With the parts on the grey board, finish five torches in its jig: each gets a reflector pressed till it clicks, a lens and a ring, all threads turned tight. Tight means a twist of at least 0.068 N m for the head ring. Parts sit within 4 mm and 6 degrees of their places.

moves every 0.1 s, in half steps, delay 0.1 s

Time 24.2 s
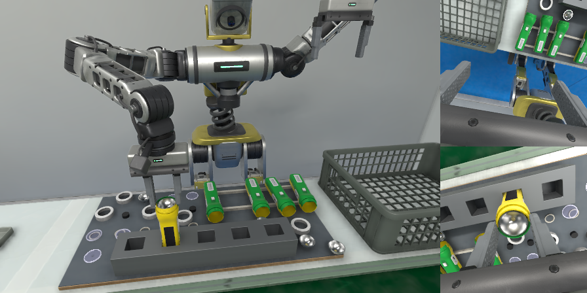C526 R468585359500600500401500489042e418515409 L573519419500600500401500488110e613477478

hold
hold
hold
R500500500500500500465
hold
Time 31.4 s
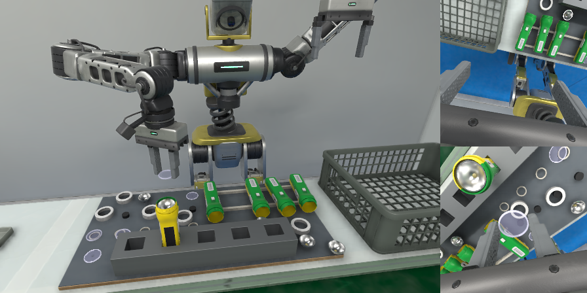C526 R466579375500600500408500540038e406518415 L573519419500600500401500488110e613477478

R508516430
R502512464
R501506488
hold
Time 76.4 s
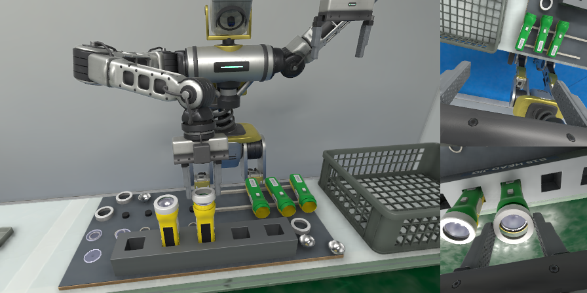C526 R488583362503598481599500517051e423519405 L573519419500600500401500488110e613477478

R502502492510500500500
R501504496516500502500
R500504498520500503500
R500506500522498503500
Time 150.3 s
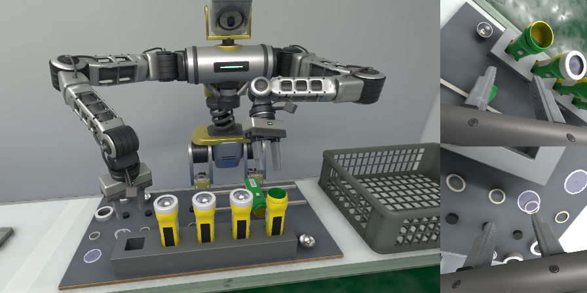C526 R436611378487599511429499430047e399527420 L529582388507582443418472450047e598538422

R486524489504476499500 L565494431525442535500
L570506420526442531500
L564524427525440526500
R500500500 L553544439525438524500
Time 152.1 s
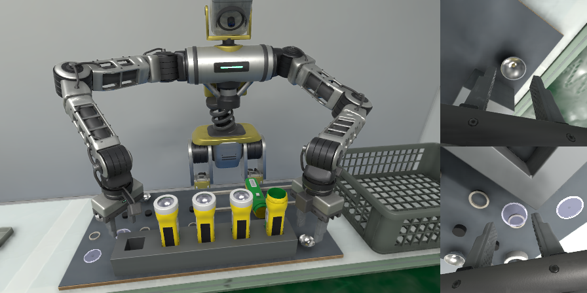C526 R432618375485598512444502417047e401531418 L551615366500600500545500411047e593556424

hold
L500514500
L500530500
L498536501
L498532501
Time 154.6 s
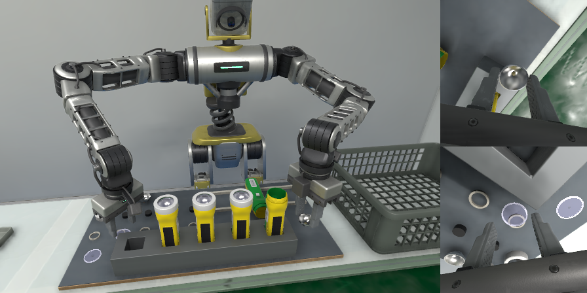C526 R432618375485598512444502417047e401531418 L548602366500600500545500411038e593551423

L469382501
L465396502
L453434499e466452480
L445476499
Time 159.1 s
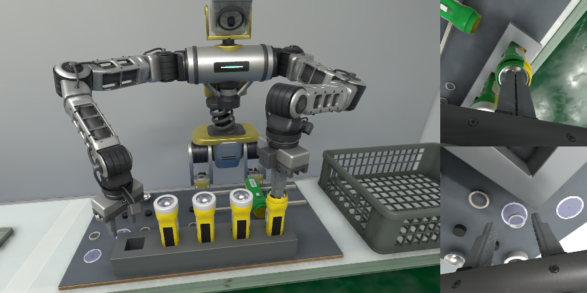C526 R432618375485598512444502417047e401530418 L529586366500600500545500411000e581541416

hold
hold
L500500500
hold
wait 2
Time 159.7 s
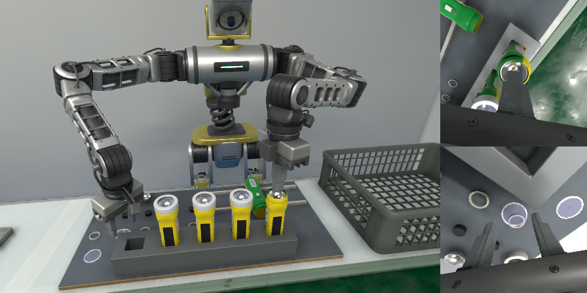C526 R432618375485598512444502417047e401530418 L529583366500600500545500411000e581539416

R498514501495500505500
R495530503491498510500
R495536503494498509500
R493532503
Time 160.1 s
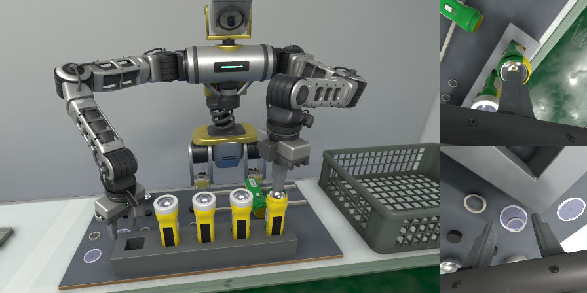C526 R432622375480598509445496416047e401531418 L529582366500600500545500411000e581539416

R495520503498500501500
hold
R500502500500500500490
hold
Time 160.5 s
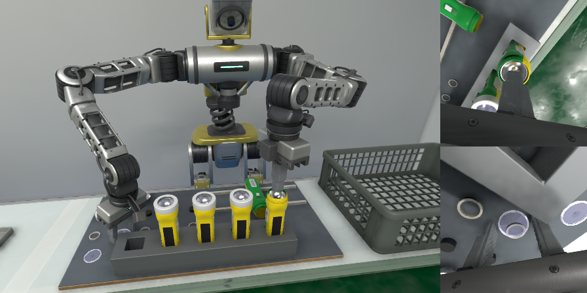C526 R431625376479598507445495416047e402533418 L529582366500600500545500411000e581539416

hold
hold
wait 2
R504476501 L505480505500520500500
R510448500498500500500 L517464516500542500500
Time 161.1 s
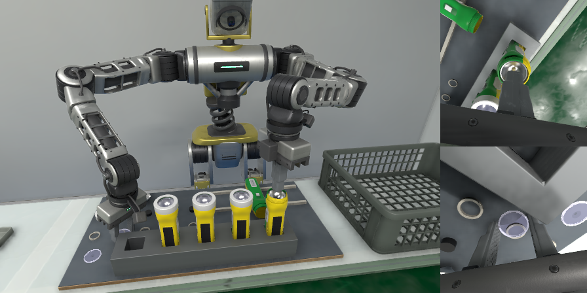C526 R431625376479598508445495416038e402533417 L530582366500600500543500410000e581539416

R528418502497500497500e489462510 L544472541500568500500
R545400509499500496500e494454507 L569492565500590500500e592488536
R553392508499500494500e499454506 L581500576500600500500e603492551
R553392508499500494500 L582500579502602500500e597496558
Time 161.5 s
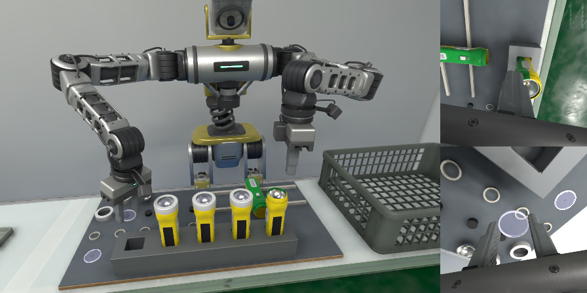C526 R438606377482598506445495416038e400526419 L541578376500600499488499401000e593535420

R553390508499500494500 L580500578502602500500
R558396507499500496500 L582502579502602500500
R569410504499500496500 L582502579502602499500
R579430498499500494500 L579500576500598498500
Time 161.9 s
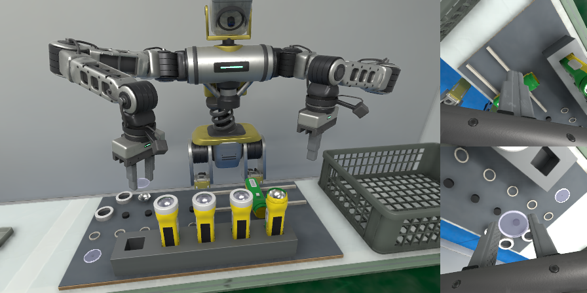C526 R451583378486599505445496417038e401517420 L558577393500600500422499437000e613535434

R590456492499500494500e555472466 L565502563502582500500
R604478487497500493500e572480457 L549502546502562500500
R613498481e585488454 L525500524500534500500
R618512480497500493500 L508500508
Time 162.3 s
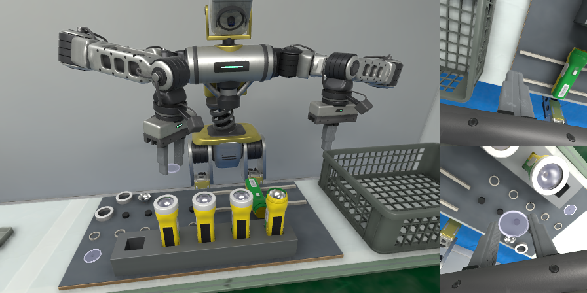C526 R472574376491599503445498417038e413511412 L571577405500600500401499487000e626535450

R620518479497500493500 L500502500502502499500
R622518479497500493500
R622516477497500493500e605516473 L500500500
R620516477497500493500e609514482
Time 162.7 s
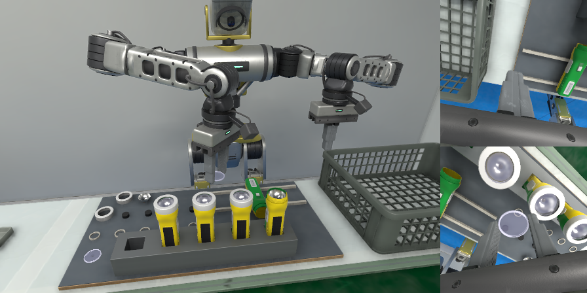C526 R498578371494600502445499417038e434513403 L571578406500600500401500489000e626535451

R620518479497500493500e611520491
R614518479497500493500e607524500
R590512482497500495500
R562508488497500497500
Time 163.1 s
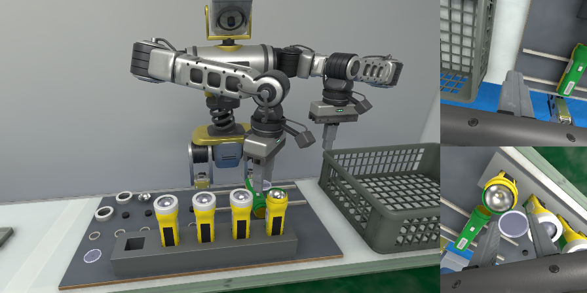C526 R523581367499600501445500417038e459517401 L571578406500600500401500489000e626535451

R530504493
R507502496499500498500
hold
hold
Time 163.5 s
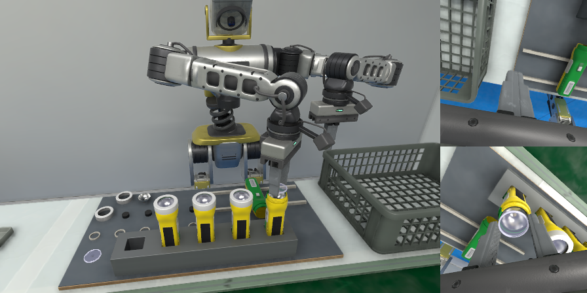C526 R529582366500600500445500417038e468520402 L571577406500600500401500489000e626535451

R500500500
hold
R500502500
R500512498
R499520498
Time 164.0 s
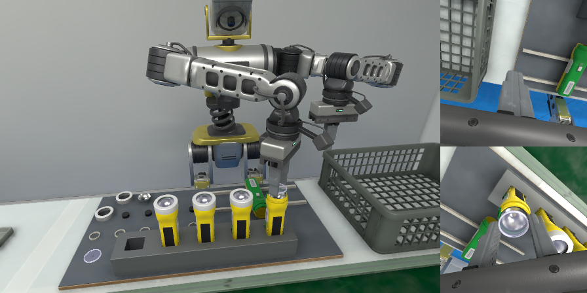C526 R529582366500600500445500417038e467520402 L571577406500600500401500489000e626535451

R498514500
R500506500500500500509
hold
R500500500
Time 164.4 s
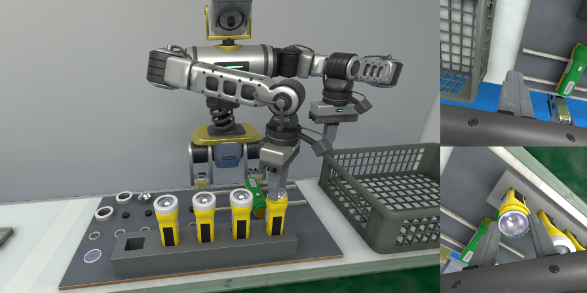C526 R529585365500600500445500417047e467521402 L571577406500600500401500489000e626535451

hold
hold
hold
R500472500
R495444503500502500500
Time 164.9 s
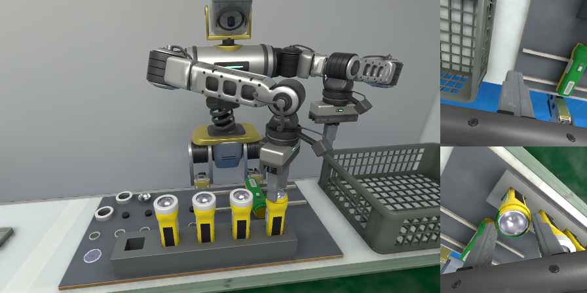C526 R529585366500600500445500417047e467521402 L571577406500600500401500489000e626535451

R474442513500506500500
R447464523500508500514e435466495
R418500534500510500500e402474496
R395532545502510500500e379490500
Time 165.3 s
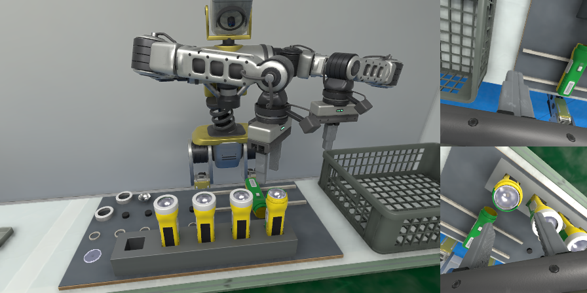C526 R521574369500600499441500419061e459515401 L571578406500600500401500489000e626535451

R386546549502510500500
R387548552500508500500
R389548552502508500500
R387548552502510500500e393512535
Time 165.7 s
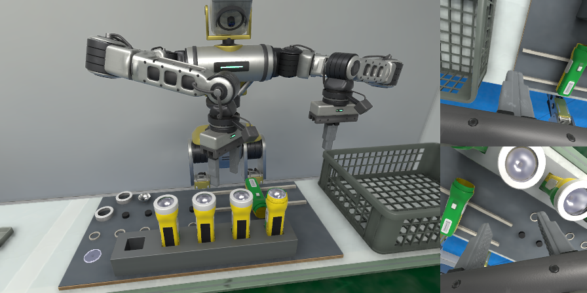C526 R497584380500600499435500424061e433515403 L571577406500600500401500489000e626535451

R388548550502510500500e397512544
R388546550502508500500
R388546550500508502500
R387546552500510502500
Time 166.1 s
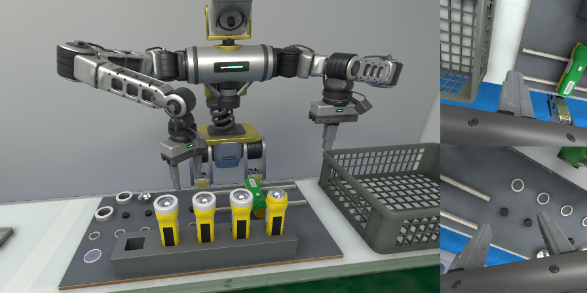C526 R472594391501600500430500429061e410518413 L571578406500600500401500489000e626535451

R387546552502510500500
R388548550502510500500
R388548550500510500500
R388546550500508502500
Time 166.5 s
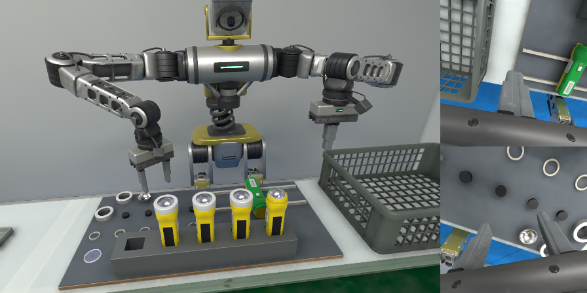C526 R448605402501600500425501434061e389525432 L571577406500600500401500489000e626535451

R388546550501508502500
R393544547502510500500
R413536537500508500500
R438526527500506502500
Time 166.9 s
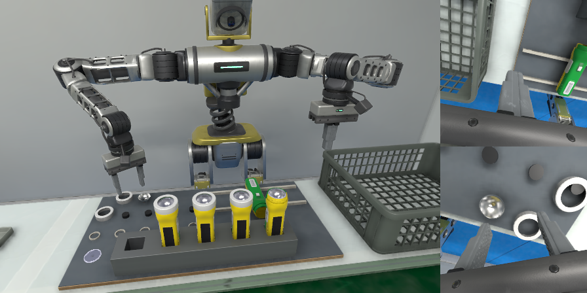C526 R424615413501600500421501439061e378532458 L571577406500600500401500489000e626535451

R468514515
hold
hold
R500500498
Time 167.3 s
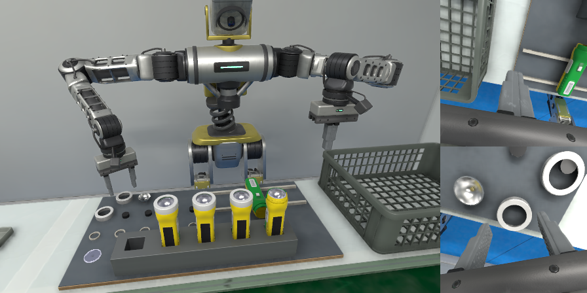C526 R418617416500600500420500441061e377533467 L571577406500600500401500489000e626535451

R500502498
R498516500
R498530500
R500534498
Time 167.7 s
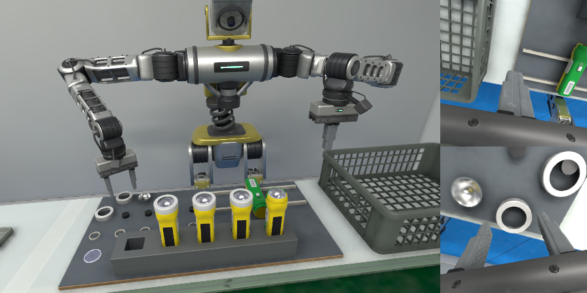C526 R418620416500600500419500441061e377533466 L571577406500600500401500489000e626535451

R500530498
R500518500
hold
hold
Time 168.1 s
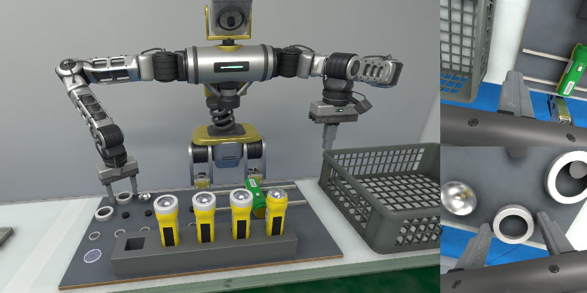C526 R418625416500600500420500441061e377533462 L571577406500600500401500489000e626535451

R500498500500500500488
hold
R500500500
hold
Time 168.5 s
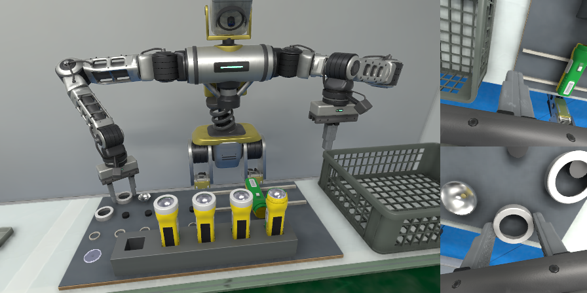C526 R418625416500600500420500441051e377533462 L571577406500600500401500489000e626535451

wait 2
R507476497500494500500
R519452490498482500500
R551436477497454497500
R580428465497428497500
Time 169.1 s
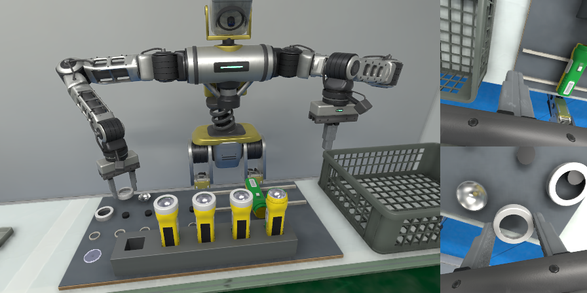C526 R421618414500600499426500433051e377533463 L571577406500600500401500489000e626535451

R592426458496416499500
R594426458494414499500
R593424460494414499500
R594424458494414501500
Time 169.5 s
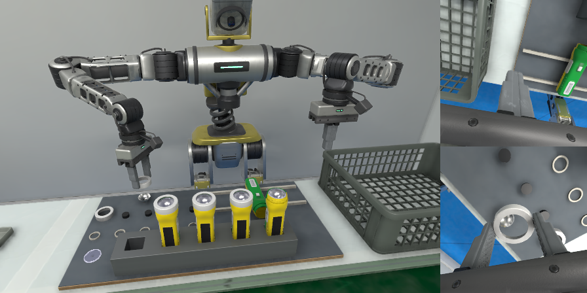C526 R441601405503600497480497402051e381530449 L571577406500600500401500489000e626535451

R594424458494414501500
R594426458492414500500
R598434457491414502500
R601442454491414502500
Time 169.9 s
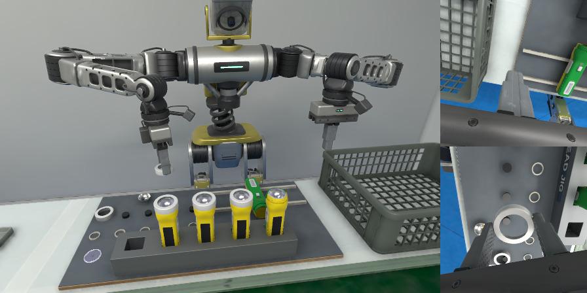C526 R462585396505600494544492411051e391523430 L571577406500600500401500489000e626535451

R608458451489412502500e585470427
R610476452489412504500e592476433
R614494451489412504500e601490437
R617506449489414504500
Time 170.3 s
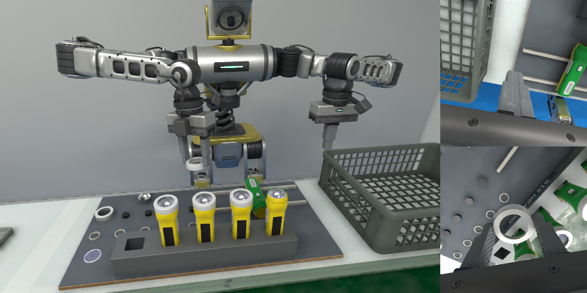C526 R482577387507599491586490450051e410516413 L571577406500600500401500489000e626535451

R617512447486414505500
R615516447486414505500
R615516449486416507500
R610514450486420507500e608514484
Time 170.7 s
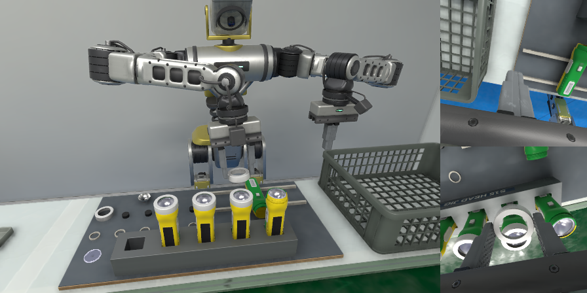C526 R511579374510599488597493522051e434519402 L571577406500600500401500489000e626535451

R588512459488434506500e592510493
R561510469491454504500
R529506482494476501500
R508502494
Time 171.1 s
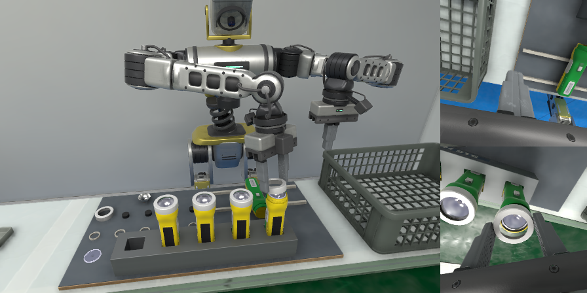C526 R529581367511598486579500561051e454521400 L571577406500600500401500489000e626535451

hold
hold
hold
R498508500
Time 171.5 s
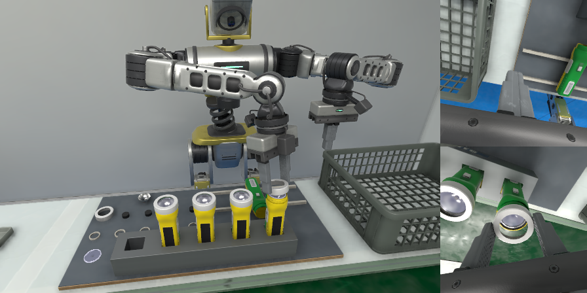C526 R529581366512598485578500562051e455522400 L571577406500600500401500489000e626535451

R500512498
R503510495
R506504493502500500500
R505502497507500506500
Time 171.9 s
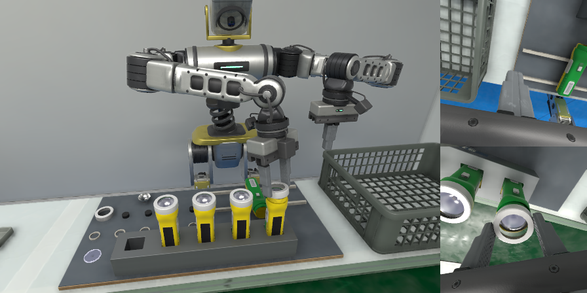C526 R529583365512598485578500562051e455523400 L571577406500600500401500489000e626535451

R502502499512500511500
R500504498515500514500
R498506500517500514500
R498506501514500509500
